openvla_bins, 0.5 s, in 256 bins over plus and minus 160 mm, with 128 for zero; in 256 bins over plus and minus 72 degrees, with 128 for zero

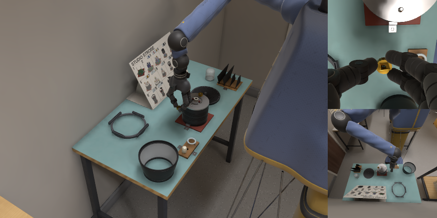R 75 -18 1771, -1 76 65, 80 39 -45, 12, tips 0 -19 176, 15 14 177, -15 19 178. Base. Camera 2070, 0 -76 -65

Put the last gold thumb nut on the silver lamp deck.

178 105 162 128 128 128 0 128 128 128 128 128 128 128 128 128 128 128 128
